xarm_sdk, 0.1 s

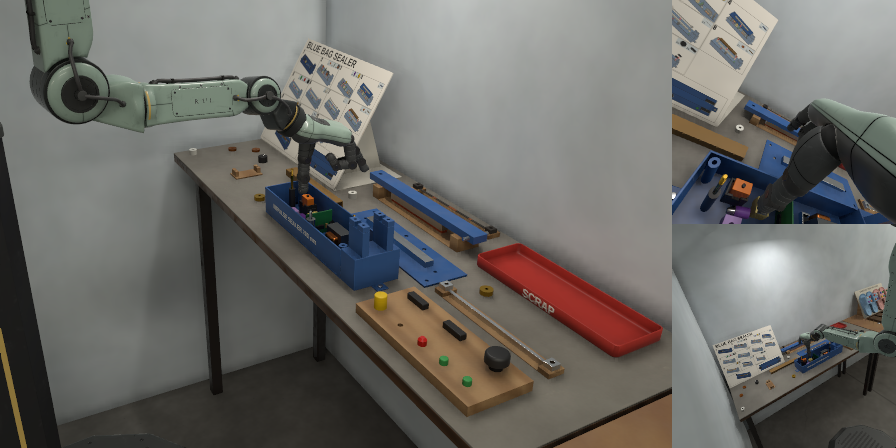R 575 7 103, 23 2 -97, 95 -22 22, 83, tips 19 -13 147, 19 125 148, 8 52 89, -13 49 80. Base. Camera -225 -1154 671, 51 74 -43, 83 -56 2
arm.set_servo_cartesian([574.5, 7.0, 102.7, 167.4, -4.1, 77.7])
arm.set_gripper_position(612)
arm.move_thumb(19.1, -13.2, 147.1)
arm.move_index(19.3, 125.2, 148.1)
arm.move_middle(7.5, 52.5, 89.2)
arm.move_ring(-13.0, 48.5, 80.1)
base.move(0.0, 0.0, 0.0)

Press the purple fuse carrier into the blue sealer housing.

arm.set_servo_cartesian([579.0, 5.6, 99.5, 166.2, -3.9, 77.3])
arm.set_gripper_position(611)
arm.move_thumb(19.2, -12.7, 147.0)
arm.move_index(19.4, 125.4, 148.0)
arm.move_middle(7.5, 52.7, 89.4)
arm.move_ring(-13.0, 48.5, 80.2)
